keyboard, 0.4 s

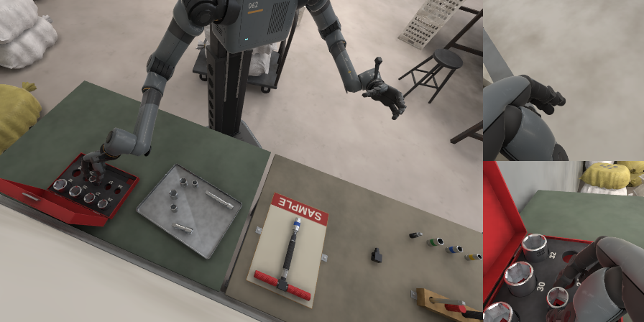R -464 806 337, -18 82 -54, -88 12 46, 11, tips 17 26 123, 25 63 124, 6 45 64, -14 42 56. L 551 512 547, -69 -17 -70, -72 20 66, 96, tips 17 13 122, 29 -106 123, 6 -107 125, -18 -107 121. Base. Camera 854, 10 87 48, 99 -11 0

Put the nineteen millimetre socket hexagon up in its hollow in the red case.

R> f8 x11
